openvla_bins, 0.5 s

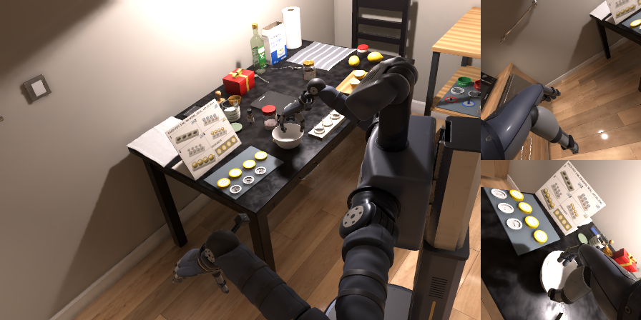R 224 -132 1773, 15 77 62, -95 -6 31, 57, tips 15 11 125, 24 83 126, 6 83 126, -10 40 66, -22 39 59. L -87 297 1026, 15 78 61, 84 23 -49, 96, tips 15 12 123, 21 -106 124, 4 -106 125, -13 -107 122, -28 -104 102. Base. Camera 1875, -15 -78 -61

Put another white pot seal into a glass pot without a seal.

62 186 95 123 104 109 153 128 128 128 128 128 128 128 128 128 128 128 128 128 128 128 128 128 128 128 128 128 255 128 128 128 128 128 128 128 128 128 128 128 128 128 128 128 128 128 128
